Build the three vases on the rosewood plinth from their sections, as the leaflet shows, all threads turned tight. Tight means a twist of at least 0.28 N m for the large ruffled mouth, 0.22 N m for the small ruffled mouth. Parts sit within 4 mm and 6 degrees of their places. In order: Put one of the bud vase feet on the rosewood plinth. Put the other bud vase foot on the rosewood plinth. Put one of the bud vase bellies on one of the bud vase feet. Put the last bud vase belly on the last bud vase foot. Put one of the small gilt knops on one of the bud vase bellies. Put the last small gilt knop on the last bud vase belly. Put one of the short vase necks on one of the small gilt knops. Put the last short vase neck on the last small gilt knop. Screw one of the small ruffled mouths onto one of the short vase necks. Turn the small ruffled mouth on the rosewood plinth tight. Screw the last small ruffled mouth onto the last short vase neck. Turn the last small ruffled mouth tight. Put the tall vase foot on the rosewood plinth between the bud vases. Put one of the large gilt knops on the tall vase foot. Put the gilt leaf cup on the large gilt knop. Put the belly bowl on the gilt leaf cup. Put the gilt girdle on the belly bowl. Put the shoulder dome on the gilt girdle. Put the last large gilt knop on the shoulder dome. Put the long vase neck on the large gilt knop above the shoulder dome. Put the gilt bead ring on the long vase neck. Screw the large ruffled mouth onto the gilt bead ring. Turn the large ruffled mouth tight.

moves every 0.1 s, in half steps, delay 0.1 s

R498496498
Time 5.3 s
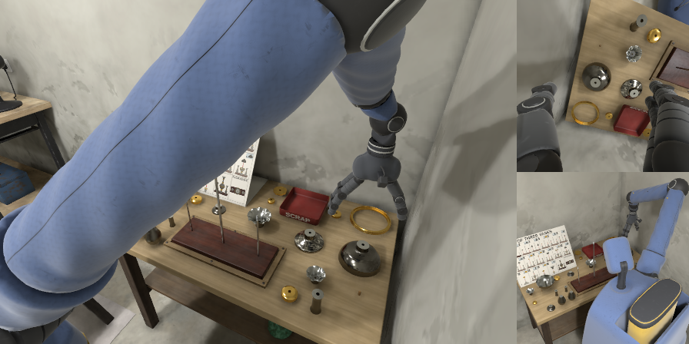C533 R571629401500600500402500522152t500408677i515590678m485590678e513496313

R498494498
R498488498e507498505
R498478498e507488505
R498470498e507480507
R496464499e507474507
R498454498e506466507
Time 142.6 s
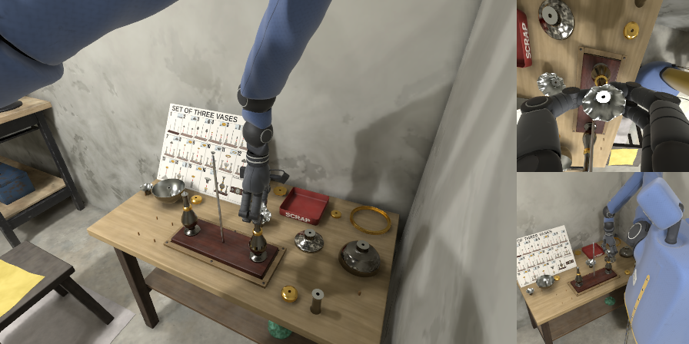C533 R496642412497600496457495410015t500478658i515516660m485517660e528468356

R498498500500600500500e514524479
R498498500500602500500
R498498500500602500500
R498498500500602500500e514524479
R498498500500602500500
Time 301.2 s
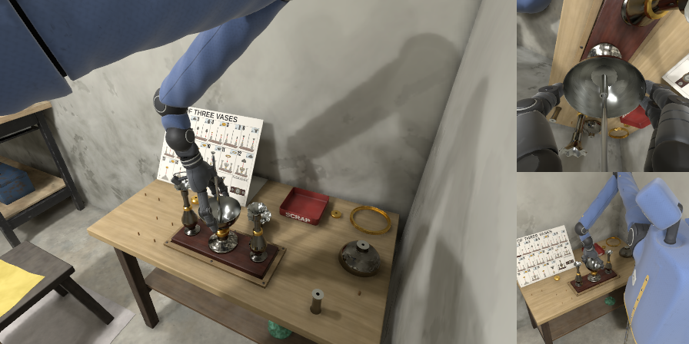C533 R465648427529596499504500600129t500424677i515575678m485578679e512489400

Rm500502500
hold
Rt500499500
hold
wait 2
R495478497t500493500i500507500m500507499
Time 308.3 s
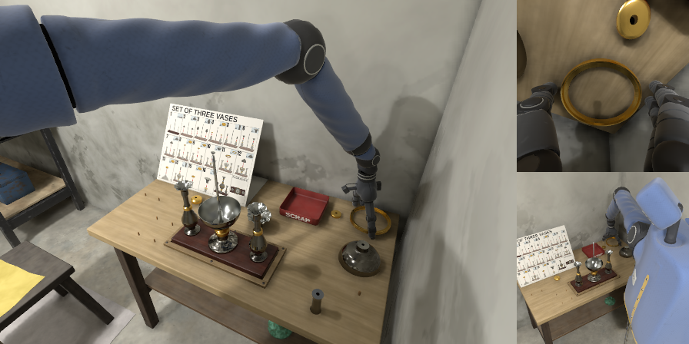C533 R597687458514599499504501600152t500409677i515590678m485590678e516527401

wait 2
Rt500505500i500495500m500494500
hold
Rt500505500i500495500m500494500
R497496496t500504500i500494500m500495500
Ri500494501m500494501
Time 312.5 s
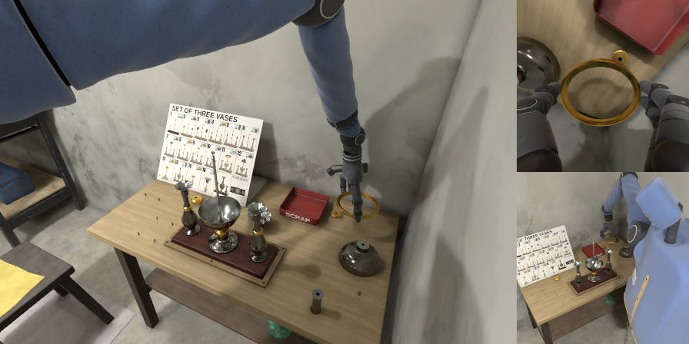C533 R582666457514599499504500600135t500417676i515571678m485579679e520497391

R412428479
R412430479
R412430477
R412430477
R412430477t500514503i500488501
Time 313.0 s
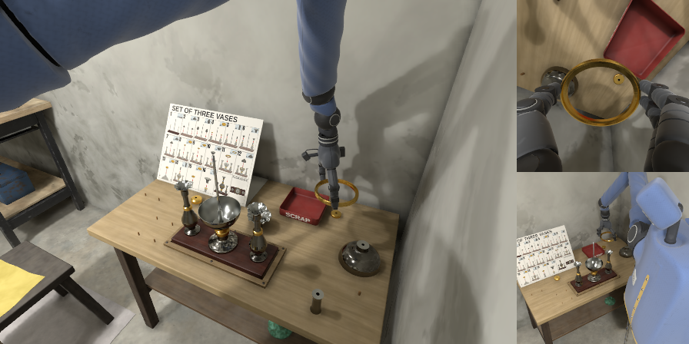C533 R557646451514599500504500600135t500417676i515571678m485579679e521476381

R412430479
R412430479
R412430479
R412432477
R410430478
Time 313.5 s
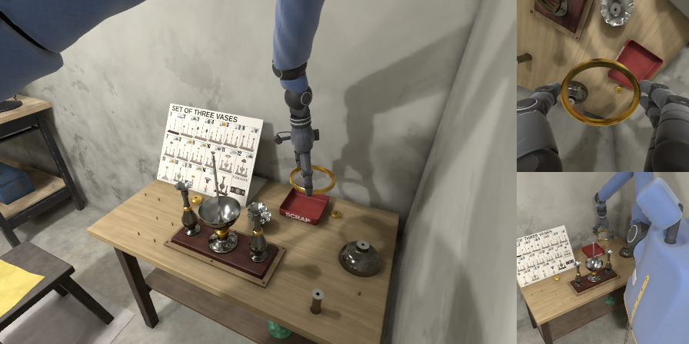C533 R534628446514599499504500600135t500417677i515571678m485579679e518460371

R412430479
R414430479
R412430477
R412430477
R410430480500502502500
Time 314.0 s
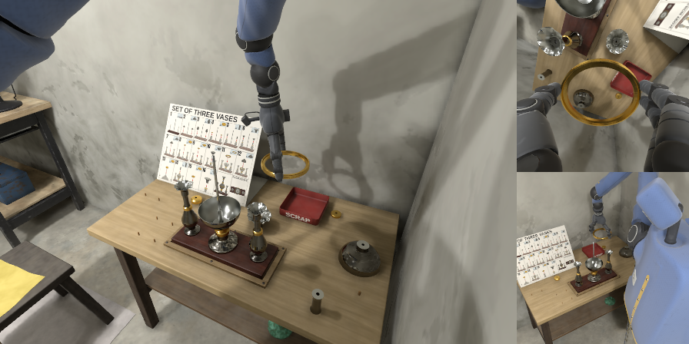C533 R511610441514599499504500600135t500417677i515571678m485579679e515448363

R410430480e483468487
R412430479
R410432480
R410432480
R410432478
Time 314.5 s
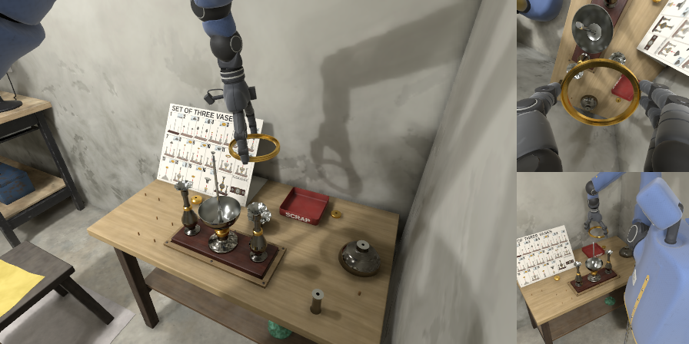C533 R488592436514599500504499600135t500417677i515571678m485579679e510437357

R408436478
R403452477e480484514
R399474476e480496533
R414516479
R442564487
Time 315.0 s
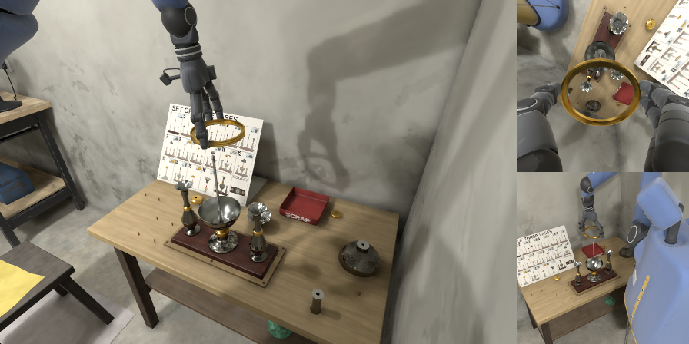C533 R463578430514599500505499600135t500417677i515571678m485579679e505431358

R470598494
R491610496
R501610496
R507606493
R511604494t500515503m500491502e511570555
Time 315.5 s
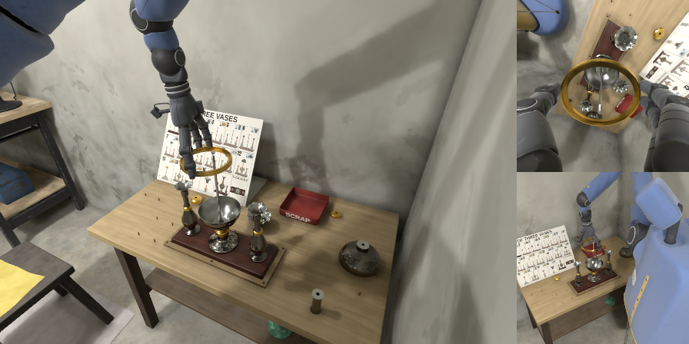C533 R456603429514599499505500600135t500417677i515571678m485579679e509447376

R517602494
R520596496
R516584497
R511568496
R505552495
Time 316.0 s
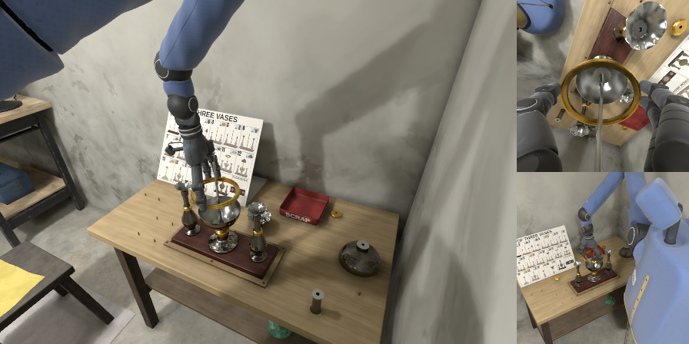C533 R460630428513599499505501600135t500417677i515571678m485579679e511465389

R499534496
R499518496
R500506498
R500502498
hold
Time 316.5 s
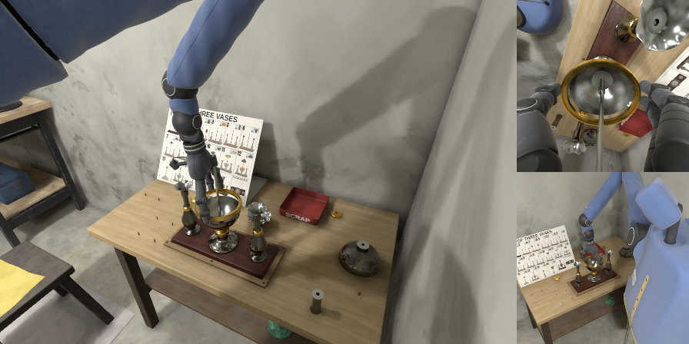C533 R461639428513599499505500600135t500417677i515571678m485579679e512473392

hold
hold
hold
R500502498502500498500
R500508498
R500510498
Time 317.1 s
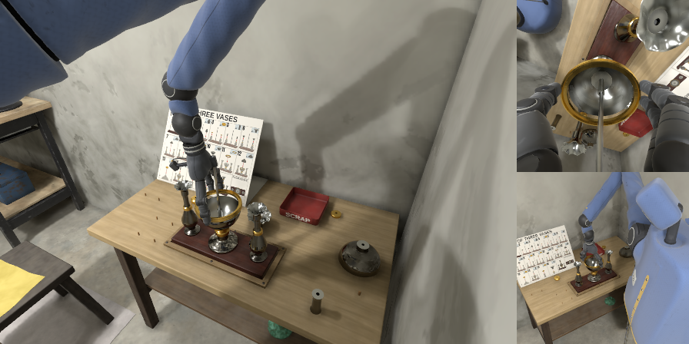C533 R461640428514599500505499600135t500417677i515571678m485579679e512473393

R500508498
R500506498
R499504496
R499502496
R500502498
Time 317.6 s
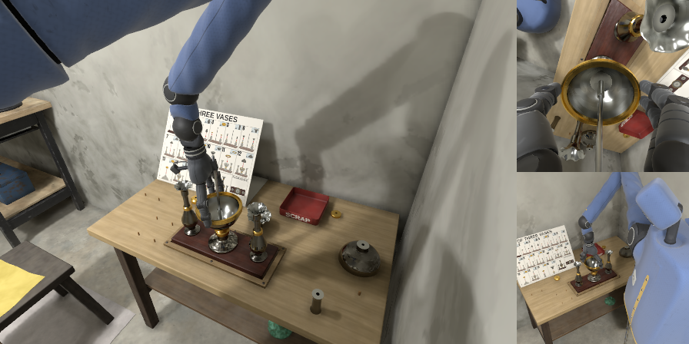C533 R461643428514599500505499600135t500417677i515571678m485579679e512476394

R500500498
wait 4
R499498496
R501500496
hold
hold
hold
Rt500508502i500494501m500495501
Rt500501500i500500501m500500501
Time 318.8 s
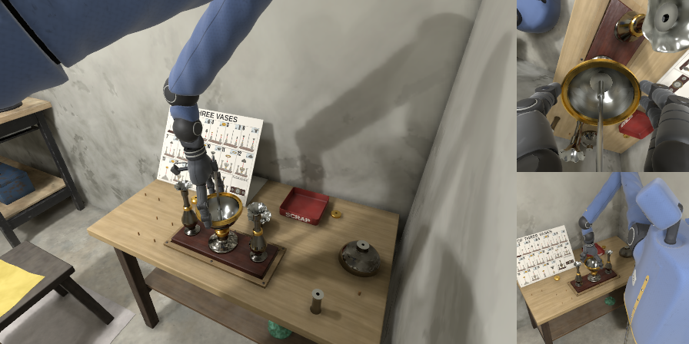C533 R461643428514599500505499600136t500417676i515572678m485580678e513477394

Rt500498500i500501500m500502500
Rt500497500i500502500m500502500
Rt500496500i500503500m500503500
Rt500494500i500512500m500508500
Rt500497500i500513500m500506500
Rm500501500
Rt500501500i500503500m500498500
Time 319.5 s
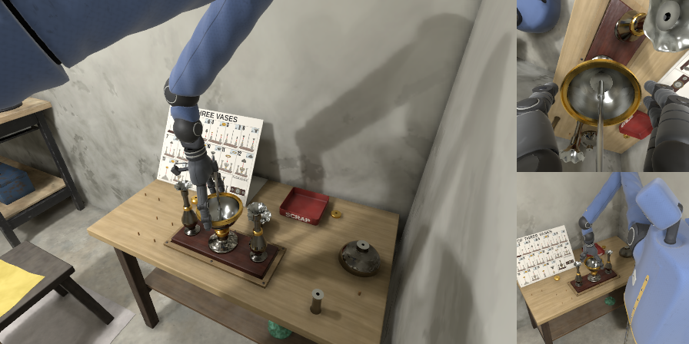C533 R461644428514599500505499600152t500410676i515584678m485588678e513477394

Rt500501500
R500490498
R499476496
R497466496
R497468496
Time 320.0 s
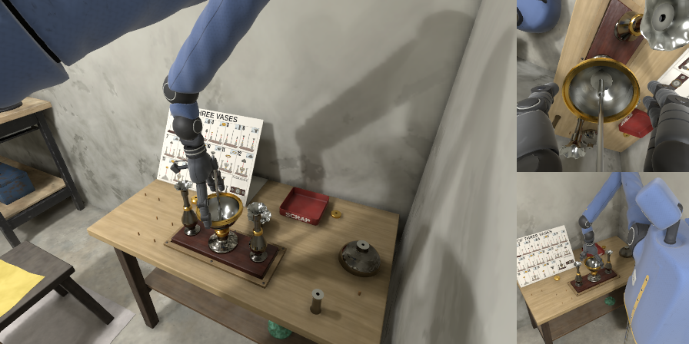C533 R461641428514599500505499600152t500412676i515587678m485586679e512475393

R500478498
R500488500
R500494498
hold
hold
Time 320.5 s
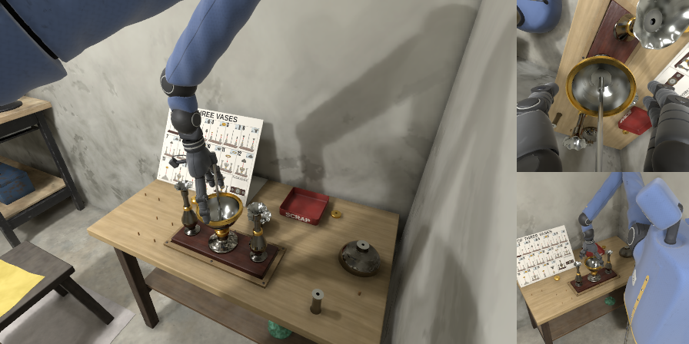C533 R461637428514599500505499600152t500412676i515587678m485586678e512471392

hold
R491478498t500509500i500491500m500493499
R485458497t500513500i500487500m500489499
R485434497i500488500m500489499
R497420495t500508500i500488500m500488500
R529418490502500498500t500505500i500488500m500487500
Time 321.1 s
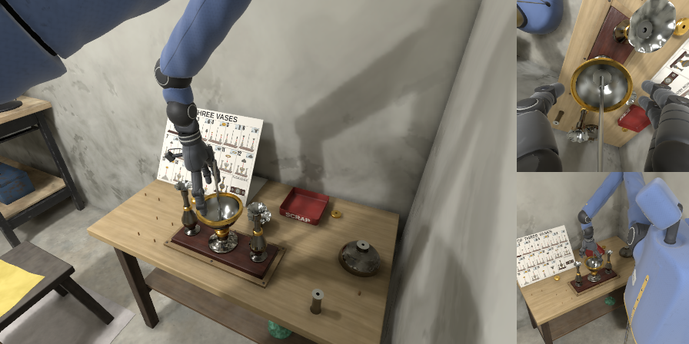C533 R459630428514599500505499600129t500423676i515575678m485575678e511466389

R565428487t500505500i500488500m500487500
R591450483500500498500t500506500i500488500m500488500
R603468483502500498500t500508500i500488500m500487500
R609484484501500496500t500509500i500488500m500487500
R611492483501500496500t500509500i500488498m500488497
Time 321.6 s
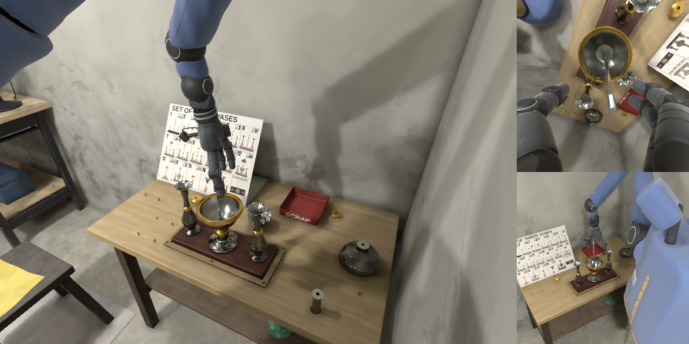C533 R476614425516599501504498600102t500432677i515557678m485557678e510446372

R607498482501500496500t500509500i500488492m500488491
R605504483501500496500t500509500i500488488m500487485
R607512482503500495500t500510500i500487485m500488486
R605520483503500495500t500510498i500496492m500496492
R603526483503500493500t500512491i500497494m500497496
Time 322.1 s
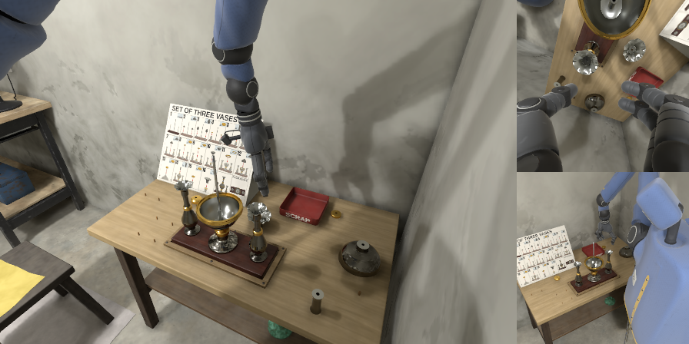C533 R505616421519598502504497600067t500446677i515537666m485536664e511440361

R601532483t500512486i500498498
R599540484501500496500t500512485
R595546485503500495500t500508495i500498499m500498499
R591554485503500493500t500504502i500494498m500495498
R587558486t500498501i500500499m500500501
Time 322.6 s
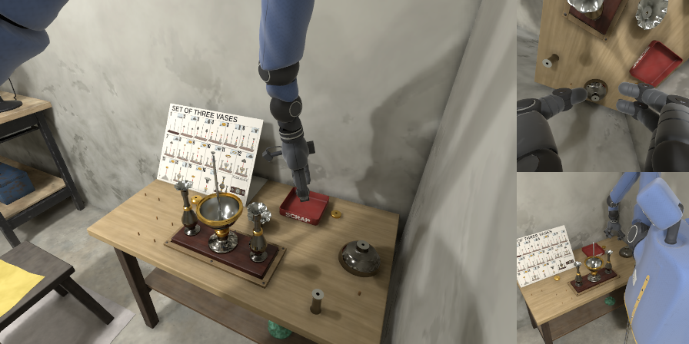C533 R533626417523597504504495600045t500465661i515533661m485533660e515446360

R585560487503500495500t500500497i500501500m500500501
R585560487503500493500t500503496i500498500m500498500
R585562485503500493500t500501497i500501501m500501500
R585562487503500495500t500500498
R585564487503500495500
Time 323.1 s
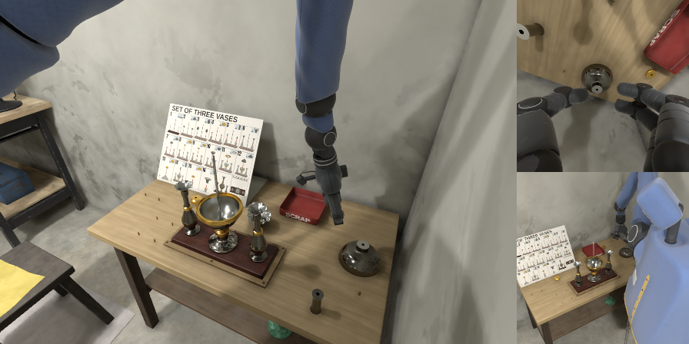C533 R554641415526596505504494600041t500467660i515530660m485530660e520458365

R581564487503500495500
R567564490i500501500
R553560491501500496500
R533554493
R518546496
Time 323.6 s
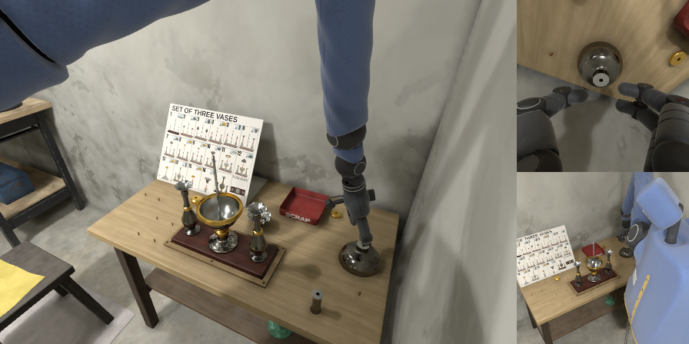C533 R577660411529596506504493600044t500466659i515532660m485532660e524475373

R504530499
R498516498
R498504498
R500500498
R500500498
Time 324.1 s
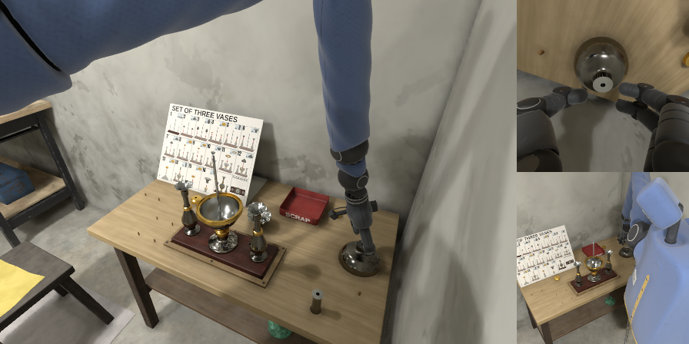C533 R579668411530595506504493600044t500466659i515532660m485532660e525482377

hold
hold
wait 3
R498496500
R496496501
hold
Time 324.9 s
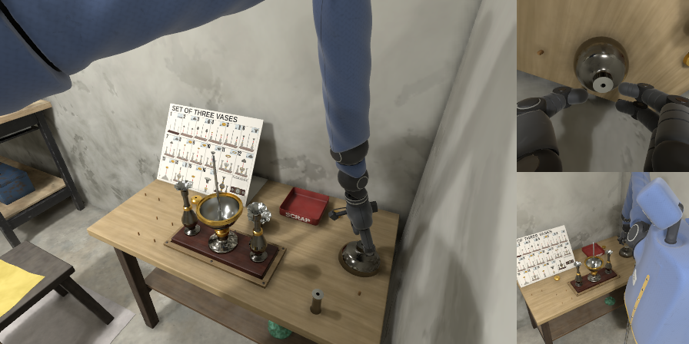C533 R579669411530595506504492600044t500466659i515532660m485532660e525482377

R498496500
hold
hold
R498508498
R498522498
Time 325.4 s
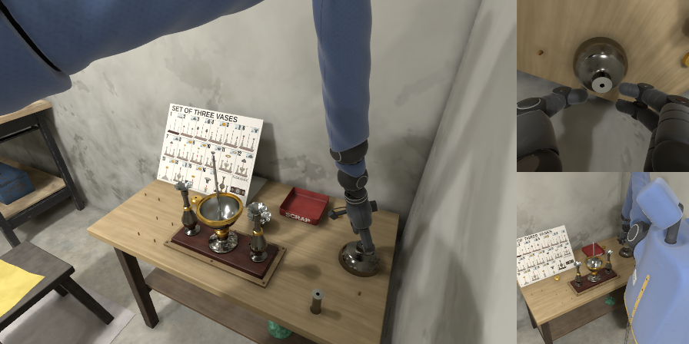C533 R579669411530595506504492600044t500466659i515533660m485532660e525482377

R498530498
R500530500
R500522500
R498514498
R497504496
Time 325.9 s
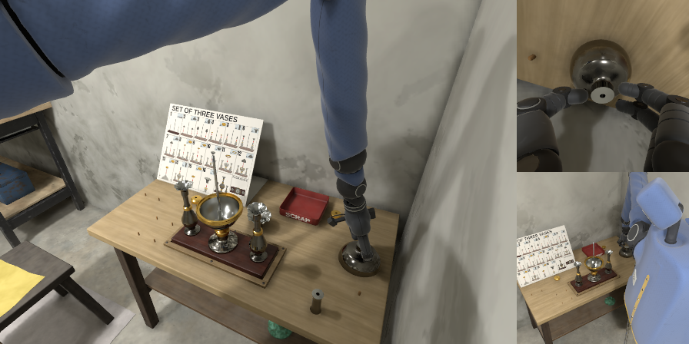C533 R579676411530595506504493600044t500466659i515533660m485532660e525489380

R498500498
hold
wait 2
R500498498t500506500i500495500m500495500
R500498498500502500500
Rt500506500i500495500m500495500
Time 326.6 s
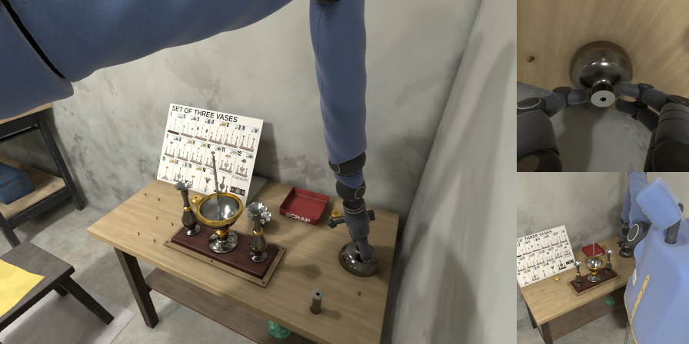C533 R579677411530595506504493600042t500467659i515532660m485531660e525490381

Ri500495500m500495500
Rt500503500i500495500m500495500
Ri500495500m500500499
Rt500498500i500495500m500501500
Rt500499499i500499499m500499499
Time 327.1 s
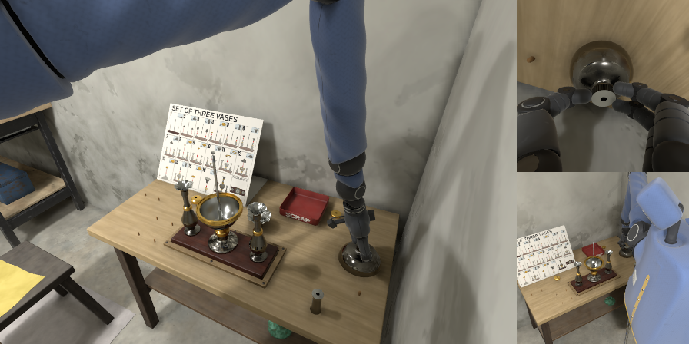C533 R579677411530595506505493600031t500472659i515524661m485527660e525490381

Rt500503498i500497498m500495499
Ri500498499m500496499
hold
Ri500497499m500497499
Rt500504499m500496499
Ri500496499
Rt500505499m500495499
Ri500495498m500494498
Rt500506498i500494498
hold
R498496498
R498492498t500507497i500493497m500493497
R496488499
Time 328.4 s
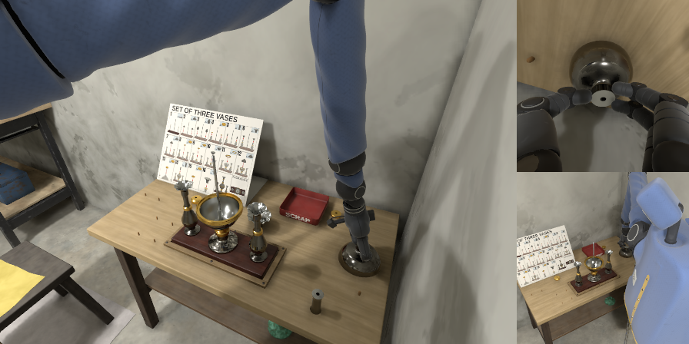C533 R579677411530595506505493600029t500472658i515523660m485525660e525490381

R494480499t500509497i500492497m500492497
R485468499
R476456501500498500500t500510496i500491496m500491496
R460440504500496500500
R451426508500496500500
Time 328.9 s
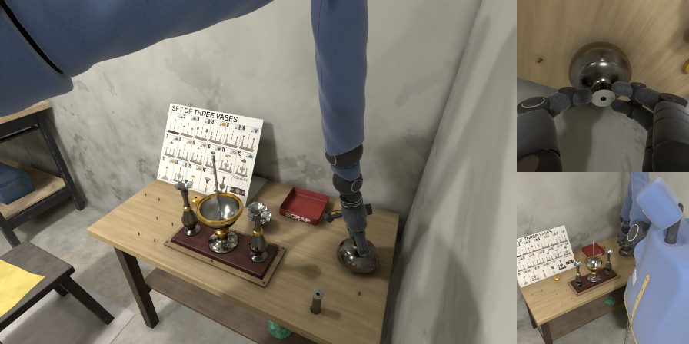C533 R575670412530595506504493600028t500473658i515523661m485524660e525484378

R441418520500492500500
R437418529500490502500t500511495i500490495m500490496
R433418534500488502500t500512495i500489495m500489496
R436418538500486500500
R435420540500484500500t500513494i500488494m500489495
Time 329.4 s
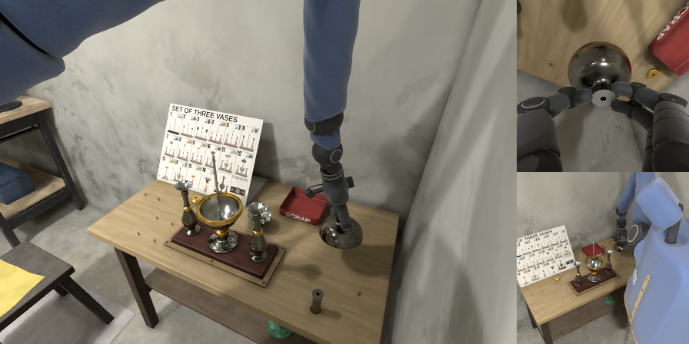C533 R559649418529595509495492600027t500473659i515523661m485524660e522466369

R435420542498484500500
R433420542498484502500
R433420540500484502500
R432422536500484500500
R431422531500486500500
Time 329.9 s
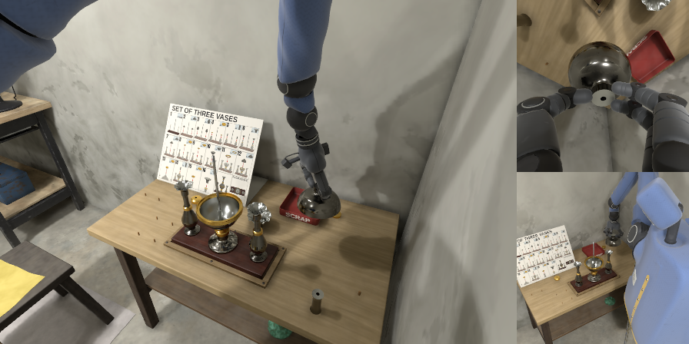C533 R542629429528595513480492598027t500473659i515523661m485524660e517451364

R428420525500486502500
R424422520500484502500
R424422516500484500500
R420422510500484500500
R419424502500486502500
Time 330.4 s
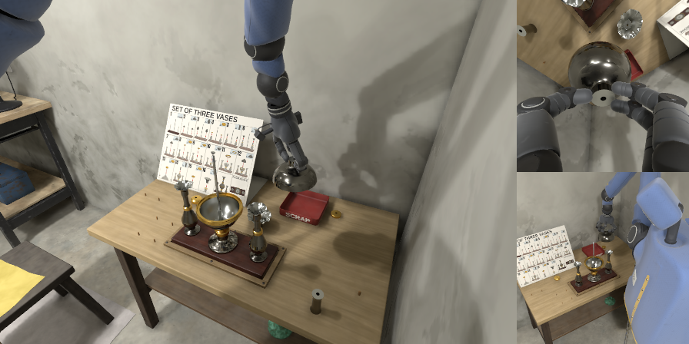C533 R525611435526595517468492594027t500473659i515522661m485524660e510438358

R420426496500486502500
R419426492500484500500
R416428487498484500500
R415430485498484502500e468458476
R415432483500486502500e490476459
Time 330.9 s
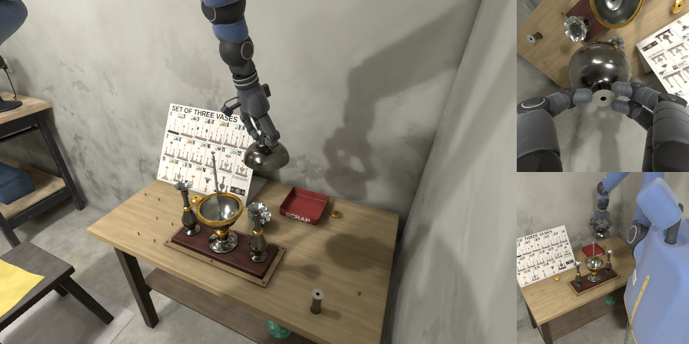C533 R501590434523595520453493588027t500473659i515522661m485524660e502424349

R414432481500486502500e531514441
R414434479498486502500e562550436
R412438479498486502500e572572455
R410450482500488500500e573584479
R417476484500492500500e560578514
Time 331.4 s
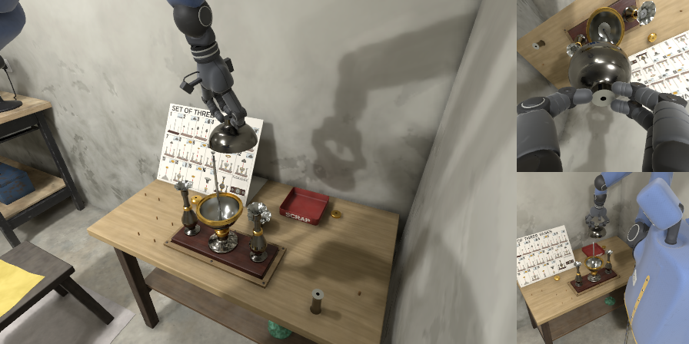C533 R478573429520595523442492581027t500473659i515522661m485524660e509428335

R428506488498496500500i500487493e531550543
R454528495498498500500
R479538498
R493530497
R497516496
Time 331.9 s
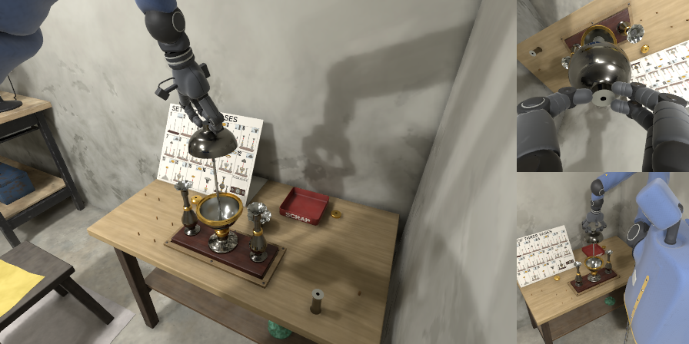C533 R466578427519595523440493579027t500473659i515522661m485524660e516439342

R499504496
hold
hold
R498496498500498500500
hold
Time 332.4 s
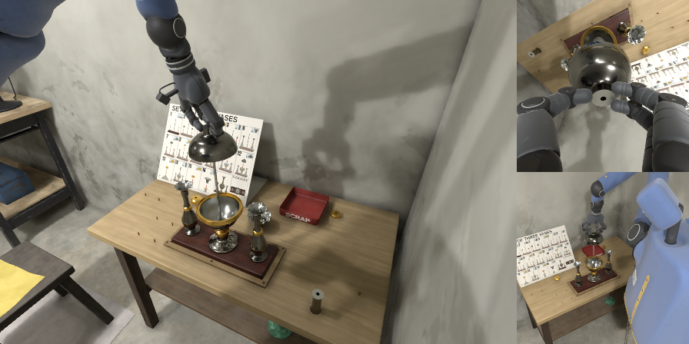C533 R466579427519595523440493579027t500473659i515522661m485524660e517441344

hold
hold
R497496496
hold
R497496496
R497498495
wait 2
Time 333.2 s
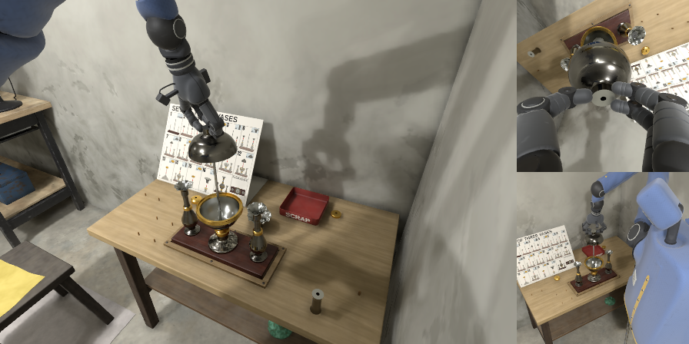C533 R466580427519595523439493579027t500473659i515522661m485524660e517441344

hold
R500502498503500504500
R500510500505500505500
R500510498503500505500
R497508496
R497506496
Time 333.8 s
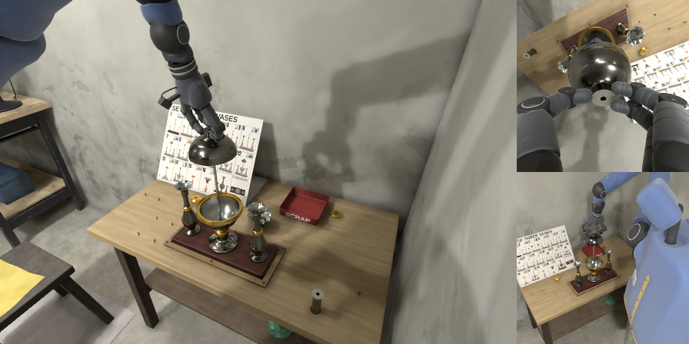C533 R466582427517595525439490579027t500473659i515522661m485524660e519443342

R498506498
R498504498
R500504498
R500502498
hold
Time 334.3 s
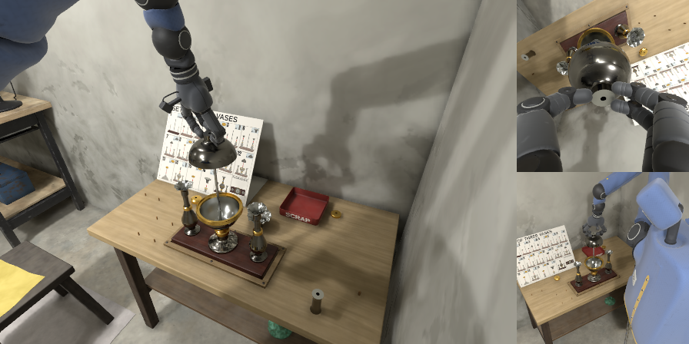C533 R466585427516596525439489579027t500473659i515522661m485524660e520444343

hold
R497496496
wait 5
R500496498t500513495i500486492m500489496
hold
hold
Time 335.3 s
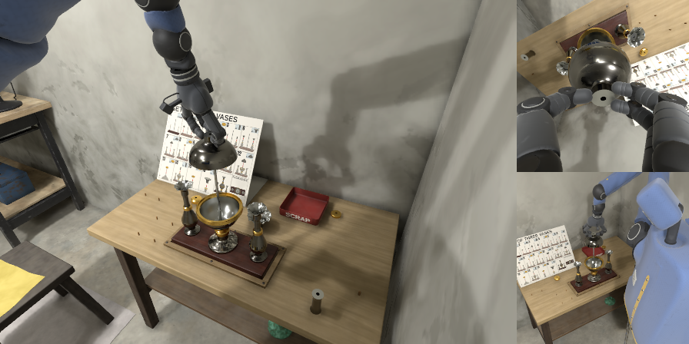C533 R466585427516595525439489579027t500473659i515522661m485524660e520445343

R498494498
hold
R498506498
R498526498
R498550498
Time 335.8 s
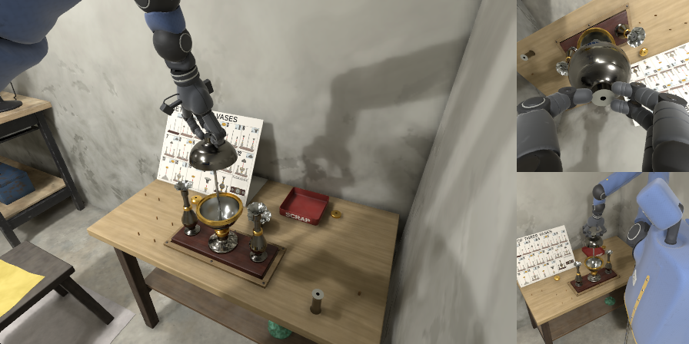C533 R466587427516595525439489579027t500473659i515522661m485523660e520445344

R498572498
R498588498
R497600496
R497602496
R497598496
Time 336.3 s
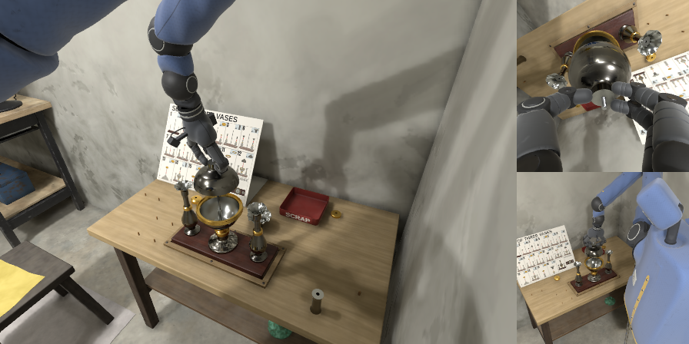C533 R466607428516596525439489579027t500473659i515522661m485523660e523457357

R499584496
R499568496
R497546496
R497528496
R499512496
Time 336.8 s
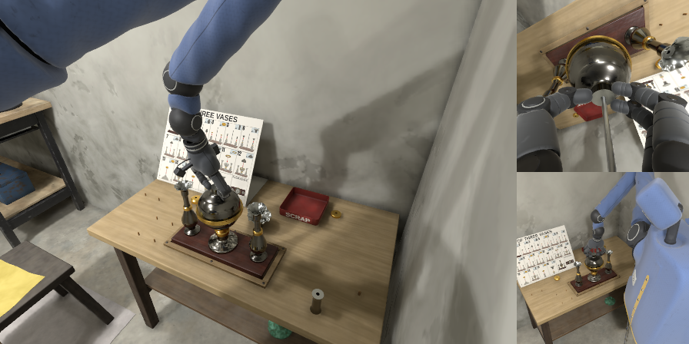C533 R466629428516596525439489579027t500473659i515522661m485523660e524470370

R499502496
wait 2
R498498498t500510495i500490494m500492496
Rt500504499i500496498m500497499
Rt500499500i500501500m500501500
R499498496t500498500i500502500m500502500
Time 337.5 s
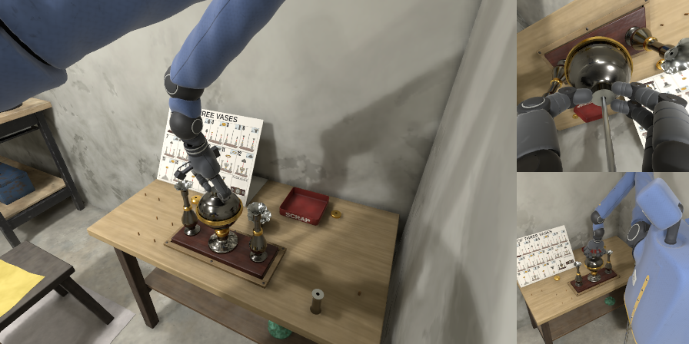C533 R466631428516595525439489579028t500473659i515522661m485524660e524472372

Rt500496500i500504500m500503500
Rt500496500i500505500m500504500
Rt500493500i500509500m500509500
Rt500496499m500507499
Rt500498499m500504499
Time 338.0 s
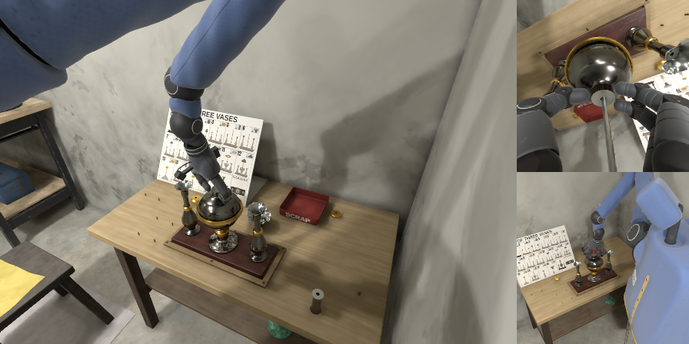C533 R466631427516596525439489579041t500466659i515530661m485531661e524472372

hold
Ri500500499
Rt500501500
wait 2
R483488487t500497502i500504503m500504503
R465480481
R443470493m500503503e499524523
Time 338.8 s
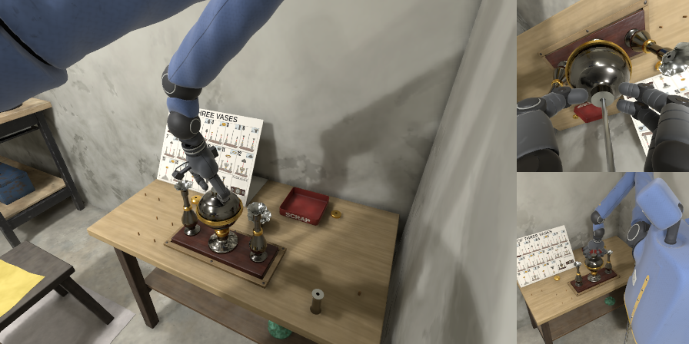C533 R464630426516596525439489579047t500465659i515534661m485535661e524472372

R432466516500500498500
R436472554
R444484585500498498500
R454494603499498496500
R461504606499496496500
